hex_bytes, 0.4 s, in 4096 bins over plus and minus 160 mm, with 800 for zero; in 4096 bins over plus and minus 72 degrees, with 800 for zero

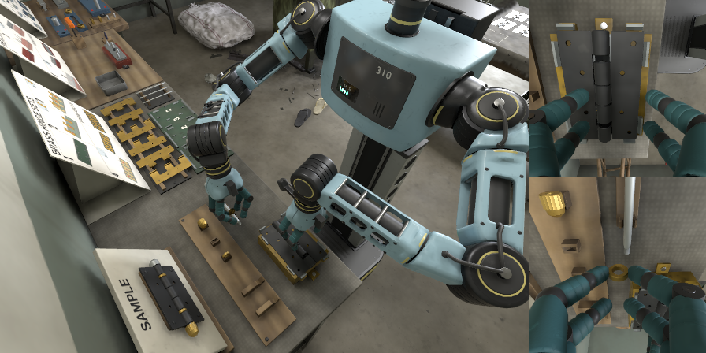R -73 647 389, 20 95 -25, 78 0 62, 16, tips 19 -15 132, 19 17 131, -19 14 130, -19 -14 130. L 94 653 342, 0 100 1, 79 -1 61, 53, tips 18 34 131, 19 -35 131, -19 -38 131, -19 35 131. Base. Camera 1565, 1 79 62, 100 -1 0

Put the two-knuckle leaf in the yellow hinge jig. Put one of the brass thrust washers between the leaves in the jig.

5DD9C28D58037FD7F7FC580080080080080F80C80080D80A8007F380A47E79E7308798D2816B578007C780280083E8028008728038007C7802800800800
